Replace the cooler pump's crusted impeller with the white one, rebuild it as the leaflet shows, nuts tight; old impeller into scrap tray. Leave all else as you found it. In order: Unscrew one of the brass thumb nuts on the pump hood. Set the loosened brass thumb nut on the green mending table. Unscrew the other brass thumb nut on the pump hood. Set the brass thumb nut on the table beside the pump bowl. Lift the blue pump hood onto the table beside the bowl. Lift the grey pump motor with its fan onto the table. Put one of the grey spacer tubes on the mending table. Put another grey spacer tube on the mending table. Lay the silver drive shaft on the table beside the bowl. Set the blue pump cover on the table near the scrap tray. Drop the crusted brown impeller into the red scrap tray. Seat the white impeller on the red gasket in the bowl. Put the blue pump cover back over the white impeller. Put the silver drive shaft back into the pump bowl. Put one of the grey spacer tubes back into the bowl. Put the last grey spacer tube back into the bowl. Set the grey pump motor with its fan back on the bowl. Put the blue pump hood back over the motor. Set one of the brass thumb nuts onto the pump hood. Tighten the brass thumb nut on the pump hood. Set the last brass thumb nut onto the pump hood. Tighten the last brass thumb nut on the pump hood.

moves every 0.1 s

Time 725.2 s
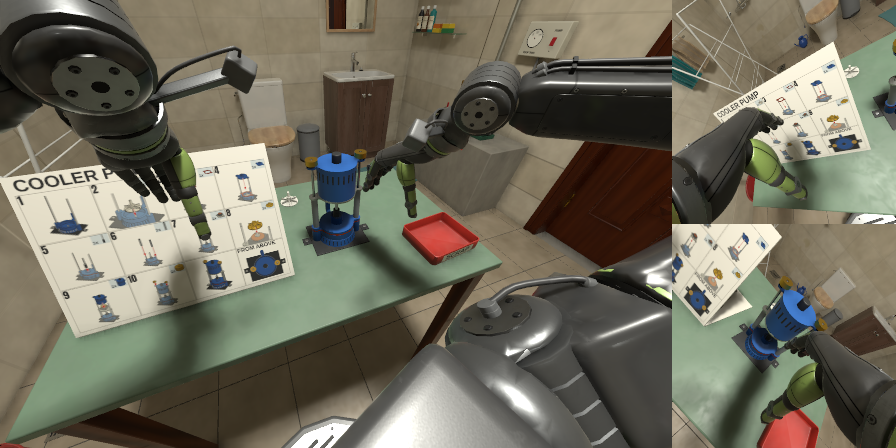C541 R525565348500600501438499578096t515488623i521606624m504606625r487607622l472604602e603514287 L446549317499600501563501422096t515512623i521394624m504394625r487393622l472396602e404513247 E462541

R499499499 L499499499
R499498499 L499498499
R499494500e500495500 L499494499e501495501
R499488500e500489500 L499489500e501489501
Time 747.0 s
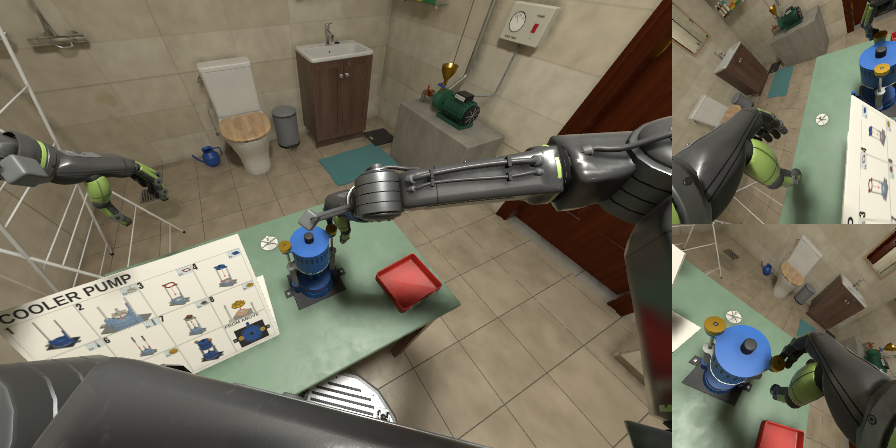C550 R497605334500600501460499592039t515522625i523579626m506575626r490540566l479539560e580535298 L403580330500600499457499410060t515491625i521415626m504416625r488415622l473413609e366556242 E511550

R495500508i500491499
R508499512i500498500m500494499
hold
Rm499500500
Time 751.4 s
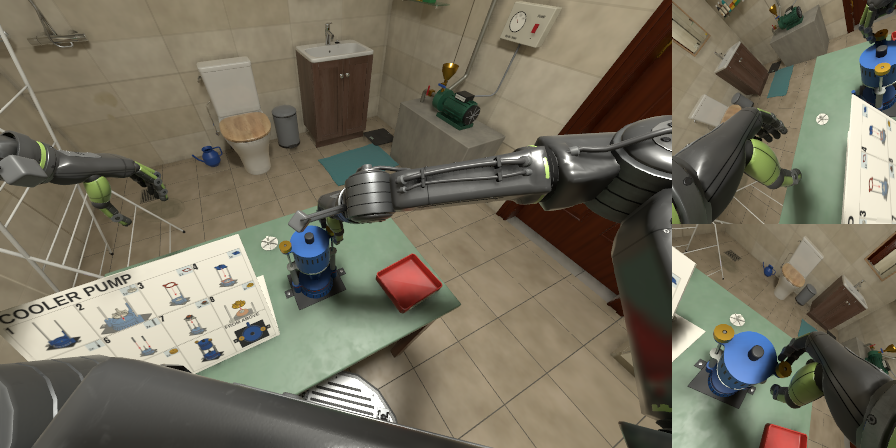C550 R493604333499600500459499591037t514523625i524574626m506576626r490540566l479539560e580536299 L403580330500600499457500410060t515491625i521415626m504416625r488415622l473413609e366556242 E511550

R477500515i500494499
R512499526i500499500
R536499522
R526499503
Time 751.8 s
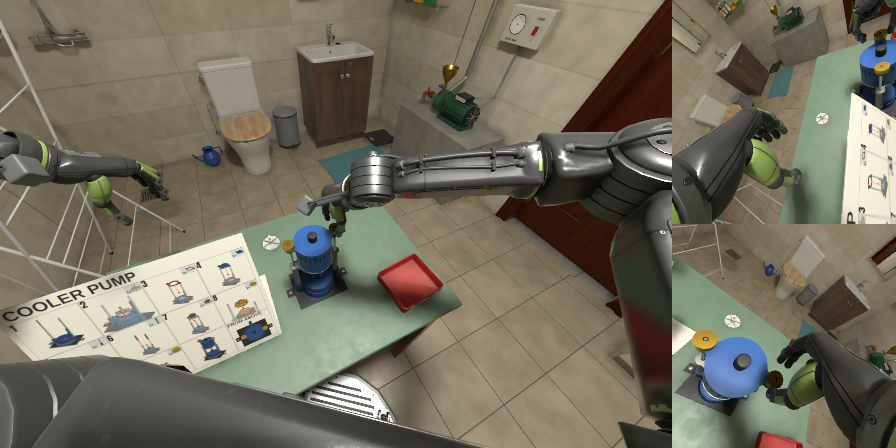C550 R500604342500600500459500591038t516518625i524571626m506571626r490540566l479539560e581537300 L404580330500600500457500409060t515491625i521415626m504416625r488415622l473413609e367556243 E511550

R502499487t496507499
R490500485
hold
hold
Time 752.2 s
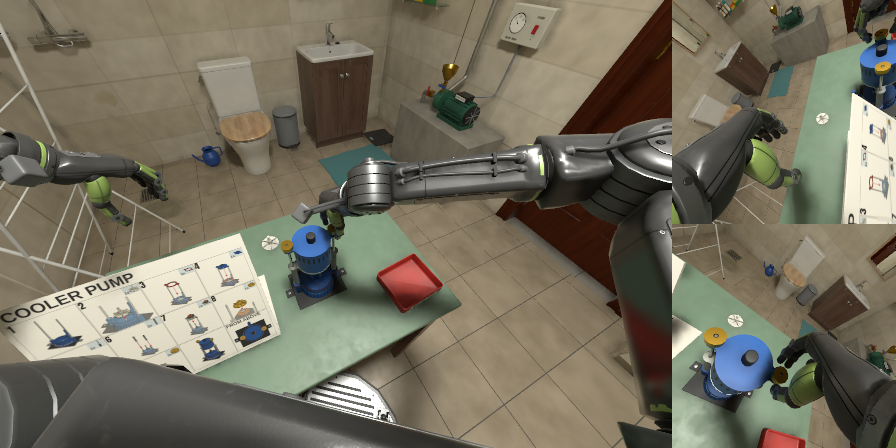C550 R497605338500600500459500591034t515523624i524571626m506571625r490540566l479539560e581537299 L404580330500600500457500409060t515491625i521415626m504416625r488415622l473413609e367556242 E511550

R502498498
hold
R502499499
R502500499
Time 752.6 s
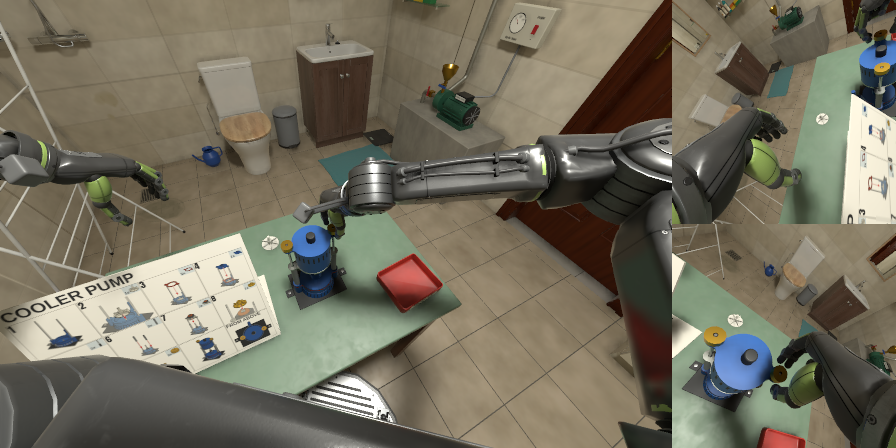C550 R497604338500600500459500591033t515523624i524571626m506571625r490540566l479539560e581537299 L404580330500600500457500410060t515491625i521415626m504416625r488415622l473413609e367556243 E511550

R502500499
R502499499
hold
hold
R501499499500511500500t500505500i500494500m500495500e489496503
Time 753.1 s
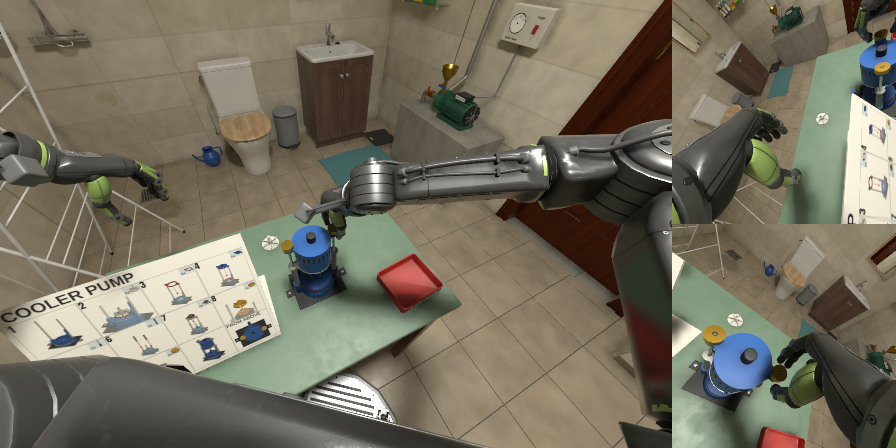C550 R497605338500600500459500591033t515523624i524571626m506571626r490540566l479539560e582537299 L404580330500600500457500409060t515491625i521415626m504416625r488415622l473413609e367556242 E511550

R501499499500521500500
R500498499500516500500i500494500m500495500
R500498499500506500500t500504500i500494500m500494500
Rt501500500i500499500
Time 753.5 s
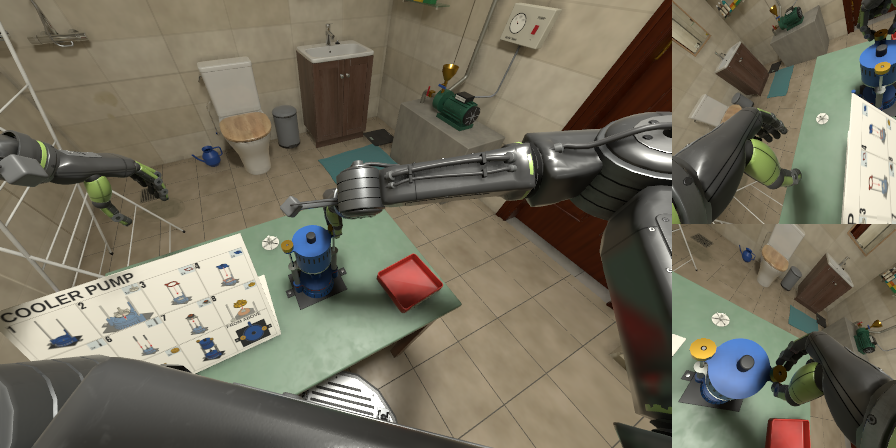C550 R497604338499600500478500598023t514527625i524565626m506565626r490540566l479539560e577536300 L404580330500600500457500409060t515491625i521415626m504416625r488415622l473413609e367556242 E511550

R502499498501498500500t501500500m500494500
R501499498500487500500m500494499
R501499499500475500500t500505499i500495499m500498499
R501498498500475500500t501512497i499492498m500496497r500500498l500500498e513500495
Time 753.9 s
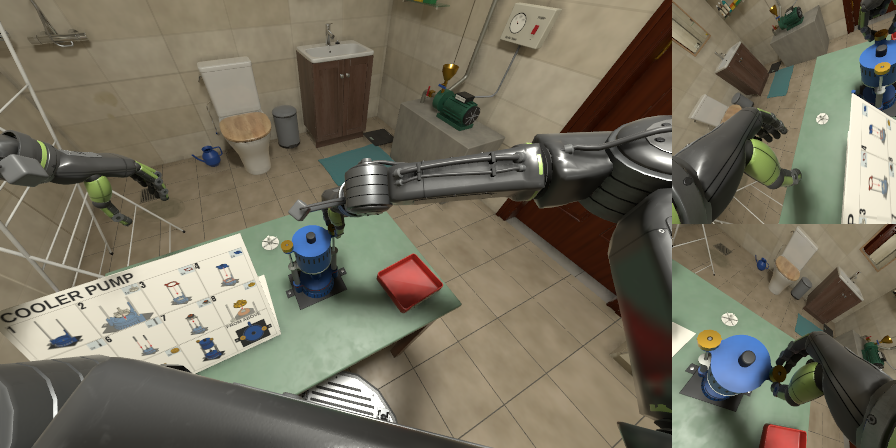C550 R498604338500600500460500592022t515526625i524565626m506561626r490540566l479539560e581537299 L404580330500600500457500410060t515491625i521415626m504416625r488415622l473413609e367556242 E511550

R501498498500480500500t501518495i499489497m500493496r500500497l500500497
R500497498500483501500t502522493i498487496m499489495
R500496498500484501500t502522493i498486496r500500497l501500497
R501495498500484501500t503521493r500500497
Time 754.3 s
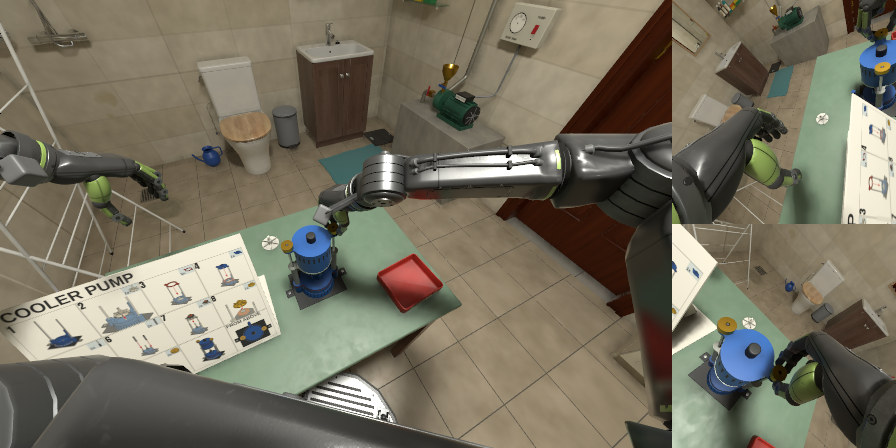C550 R497604338500600500437500578018t514530624i524565626m505560625r490540563l479539557e585537297 L404580330500600500457500410060t515491625i521415626m504416625r488415622l473413609e367556242 E511550

R501494498500486500500t504519494i498487496m500492496r500500497l501501498e503496498
R501490498500492500500t504521493i497486495m500491496r500500497l500500498e500491498
R501485497t503518494r500500497l500500498e500491498
R502486491t503517495i498488496m500494498l500500498
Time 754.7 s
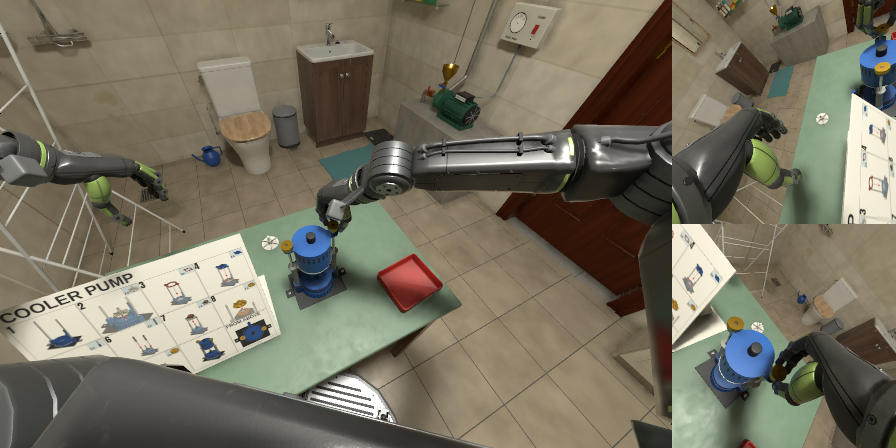C550 R498600337500600500427500569018t515529624i524564626m505559624r490540560l479540554e586534296 L404580330500600500457500410060t515491625i521415626m504416625r488415622l473413609e367556242 E511550

R504490484t502515496i498489497m501495499r500501497l500501498
R507496471
R509501459m500495498l500501499
R509510453t502517495r499501499l500501499
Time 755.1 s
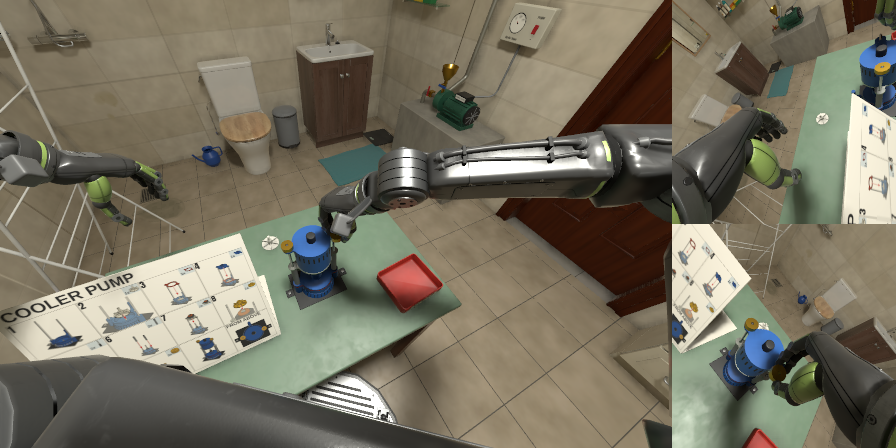C550 R500598326500600500427500569018t515529624i524564626m506560625r491541557l479541552e591532293 L404580330500600500457500409060t515491625i521415626m504416625r488415622l473413609e367556242 E511550

R508520452t502519494i498488496m499493497
R505531456500501500500t503521493i498486495m500493496r499502499l500501499
R501538463500503500500t503522492m500492496e494528508
R496543468500503500500t502519494i498488496m500494497
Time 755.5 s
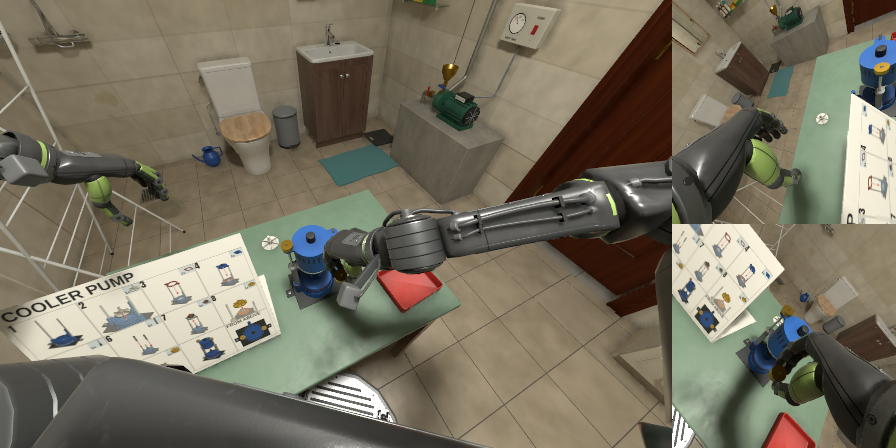C550 R501611308500600500429500570018t515529624i524564626m506559624r490542556l478542551e593541294 L404580330500600500457500410060t515491625i521415626m504416625r488415622l473413609e367556243 E511550

R494545472500503500500t502516496i498489497m500496499
R492548475500503500500t502515496r500501500
R490547478500503500500e480550505
R489548479500504500500e478549502
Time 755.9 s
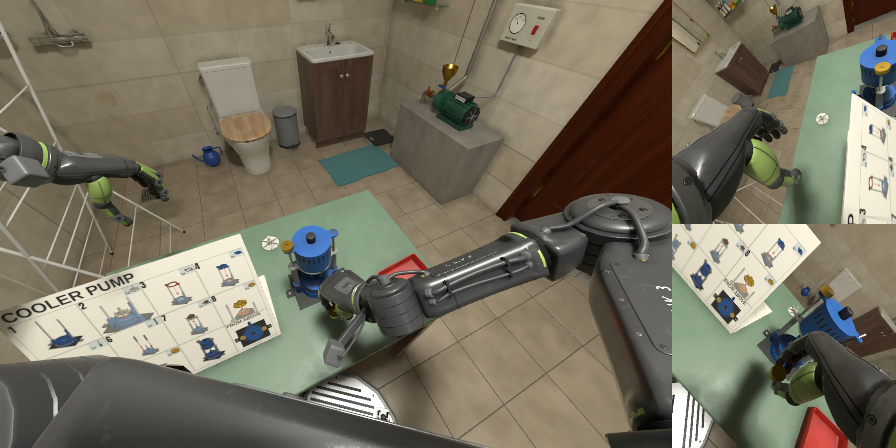C550 R498632297500600500432500573018t515529624i524565626m506560625r490543556l478542551e587562297 L404580330500600500457500409060t515491625i521415626m504416625r488415622l473413609e367556243 E511550

R489548481500504500500e478547498
R489545485500503500500t502518495i498487496m500494498e485550490
R491542488500502500500t502520494m500493497e490550484
R496534492t503522492i498485495m500492496e494535486
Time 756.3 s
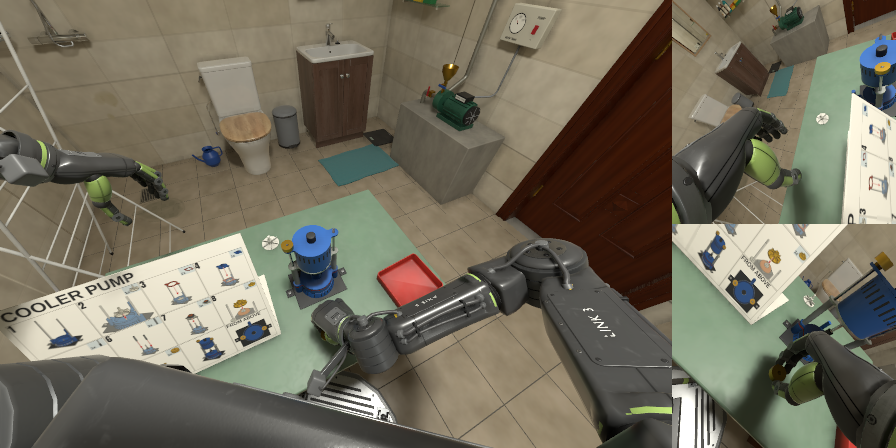C550 R493652291500600499436501577018t515529624i524565626m506560625r490543556l478542551e581583294 L404580330500600500457500409060t515491625i521415626m504416625r488415622l473413609e367556243 E511550

R499525497501501500500e496519492
R500517499e497511495
R500511499t502515496i497488496m500496498e498507497
R501505499
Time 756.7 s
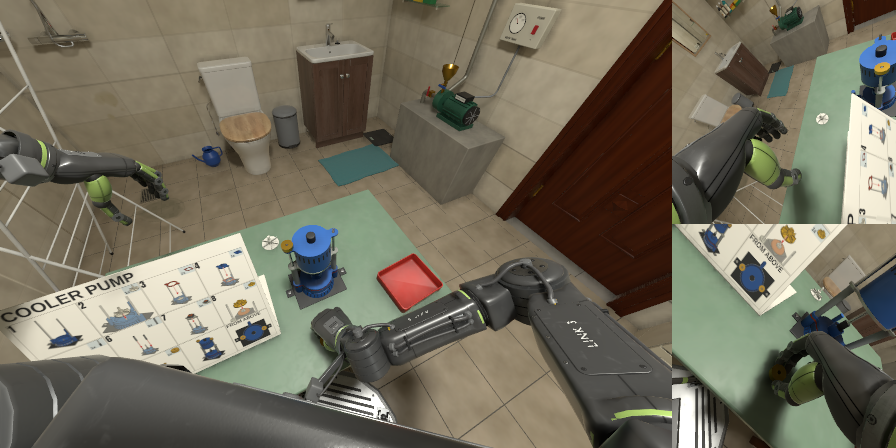C550 R492661290500600500436500577018t515529624i524564626m506560625r490543556l478542551e579589291 L404580330500600500457500410060t515491625i521415626m504416625r488415622l473413609e367556243 E511550

hold
hold
hold
hold
R500500500
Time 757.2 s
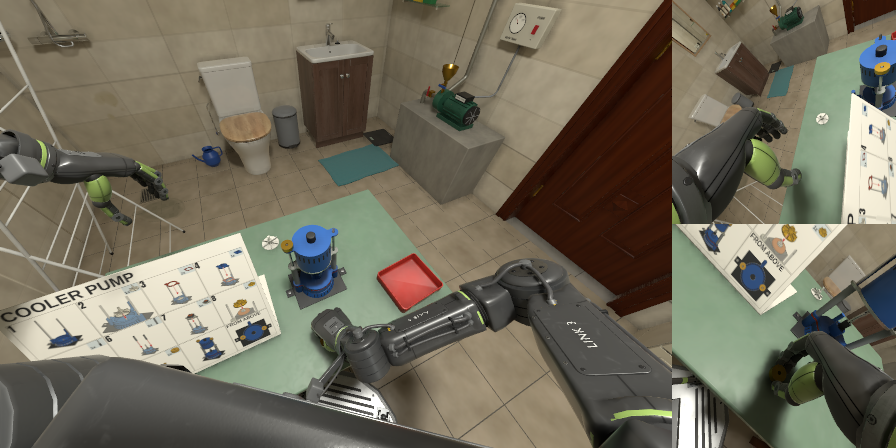C550 R493661290500600500436500577018t515528624i523564626m506560625r490543556l478542551e580589291 L404580330500600500457500409060t515491625i521415626m504416625r488415622l473413609e367556243 E511550

hold
hold
Rt502519494
Rt502517495i499489497m500497499
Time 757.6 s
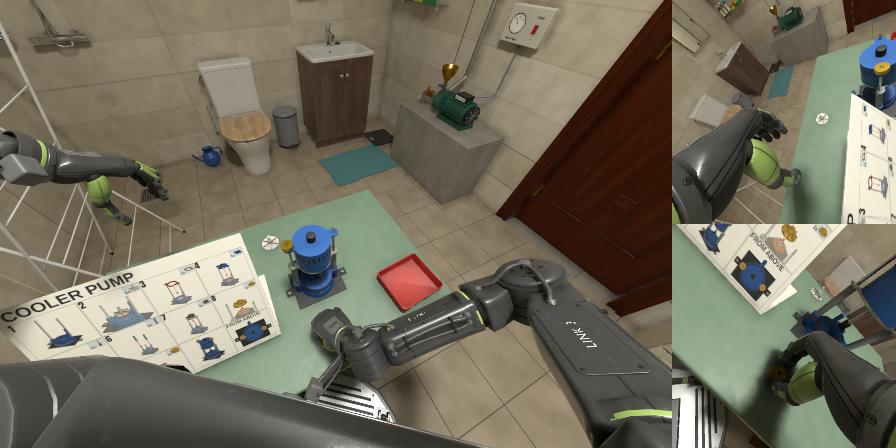C550 R492661290500600500436500577018t515528624i523564626m506560625r490543556l478542551e579589291 L404580330500600500457500410060t515491625i521415626m504416625r488415622l473413609e367556243 E511550

hold
Rt501508498i499494498m500498499
Rt500499500i499500500m500499500
Rt500497500i499502500m500502500
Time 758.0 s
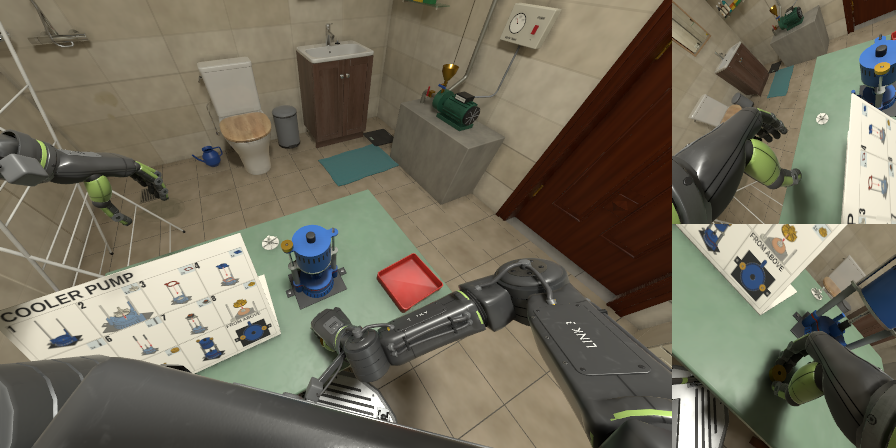C550 R492661290500600500436500577020t515528624i524565626m506560625r490543556l478542551e579589291 L404580330500600500457500410060t515491625i521415626m504416625r488415622l473413609e367556243 E511550

Rt500496500i499504500m500504500
R501499499t500491500i500510500m500514500r500499502l500499501
Rm500514500r500500504l501497503
Rt500495500m500509500r500499505l500499504
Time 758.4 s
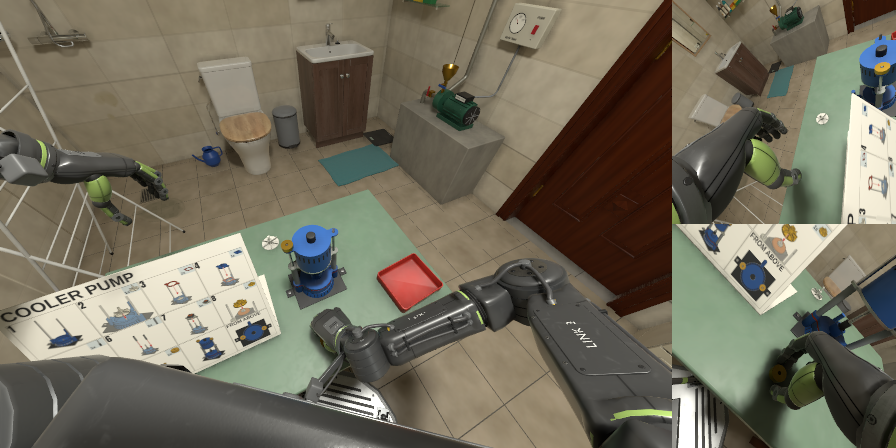C550 R492661290500600500436500577038t515520624i524573626m506572625r490542558l478541552e579589291 L404580330500600500457500409060t515491625i521415626m504416625r488415622l473413609e367556243 E511550

Rt500499500i500501499r500499503l500499503
Rr500497504l501499505
Rr500498504
Rr500499504l501500504
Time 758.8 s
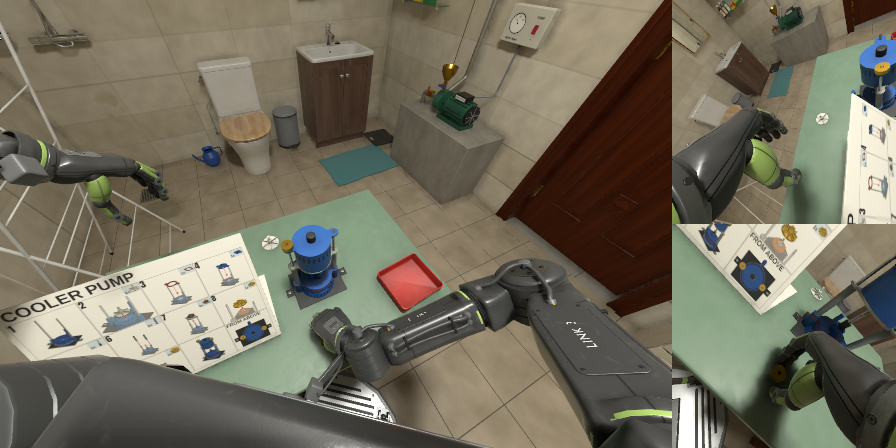C550 R492661290500600500436500577041t514519624i524574625m506575625r490540563l479539558e579589291 L404580330500600500457500410060t515491625i521415626m504416625r488415622l473413609e367556243 E511550

Rl500500502
R500498499
Rr500500501
R501493499
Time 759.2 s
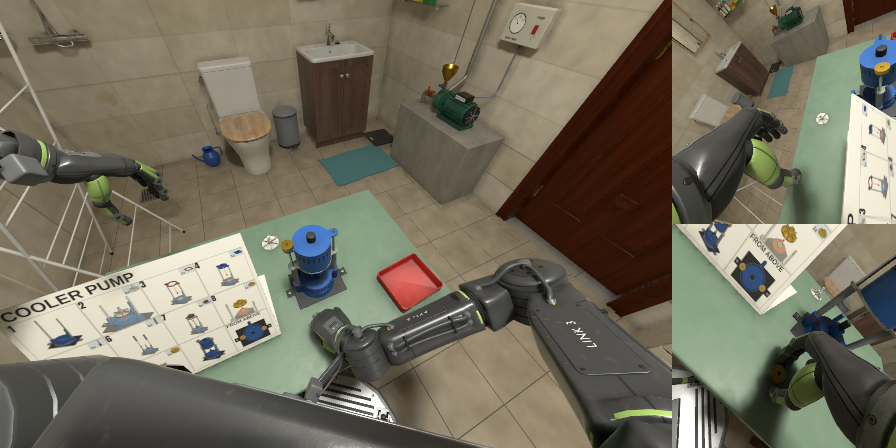C550 R492661290500600500436500577041t514519624i524574625m506575625r490540566l479539559e579589291 L404580330500600500457500410060t515491625i521415626m504416625r488415622l473413609e367556243 E511550

R501486499
R499476502500501500500
R496469506500503500500e499492505
R492460509500504500500e496492506
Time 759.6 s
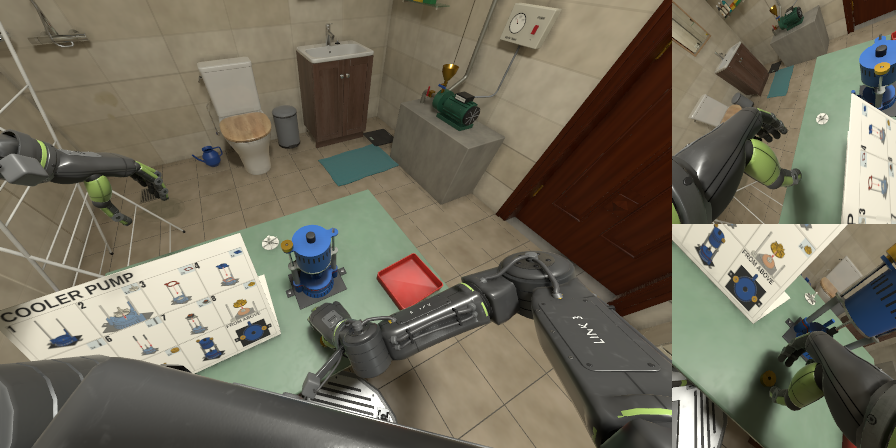C550 R491652292500600500438500578041t514519624i524574625m506575625r490540566l479539559e580586293 L404580330500600500457500410060t515491625i521415626m504416625r488415622l473413609e367556243 E511550

R490453510500505500500e490485511
R487448511500506500500
R486447511500506500500
R485447510500506500500
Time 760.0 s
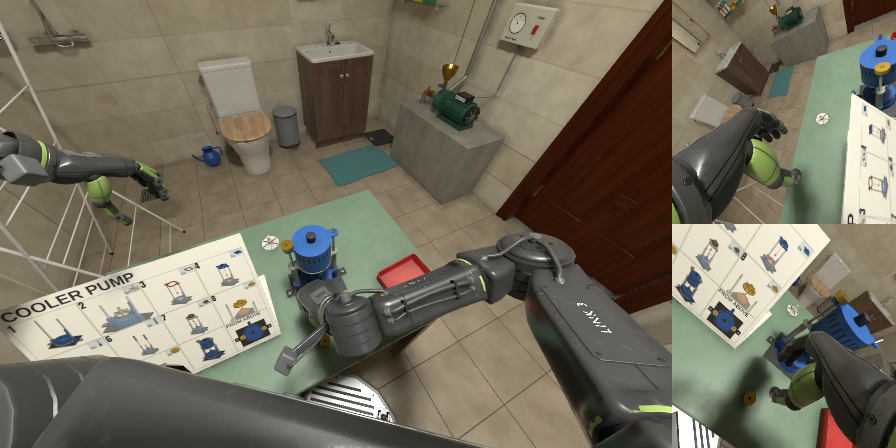C550 R486630296500600500445500583041t514519624i524574625m506575625r490540566l479539560e574579298 L404580330500600500457500410060t515491625i521415626m504416625r488415622l473413609e367556243 E511550

R485447511500506500500e476471515
R484448513500506500500e474467514
R483451517500506500500e476464512
R483457524500506500500
